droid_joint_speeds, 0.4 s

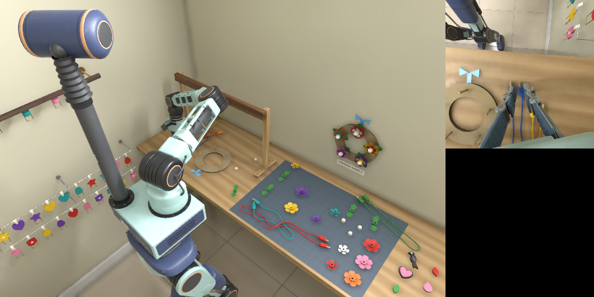R joints -14 80 63 82 -67 68 -115, 368 423 54, -13 -4 -99, -36 93 1, 21. Torso joints 408. Base. Camera -315 -697 1123, 50 57 -65, 71 -70 -7

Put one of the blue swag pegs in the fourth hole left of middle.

[-0.02, 0.03, -0.01, -0.10, 0.01, 0.00, 0.00, 0.85, 0.000, 0.000, 0.000, 0.000]
